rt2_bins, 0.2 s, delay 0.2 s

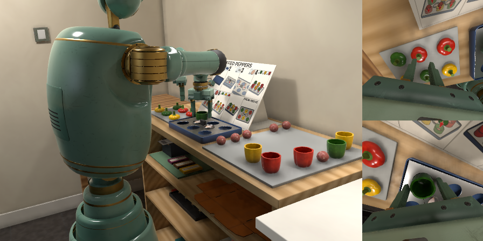R 520 86 847, -1 0 -100, 47 -88 0, 69. L 560 293 889, -1 1 -100, -62 -78 0, 31. Base. Camera -380 -1092 1244, 53 80 -27, 82 -57 -6

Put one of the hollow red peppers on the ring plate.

0 123 111 143 128 128 128 95 128 128 128 128 128 128 183 128 128 128
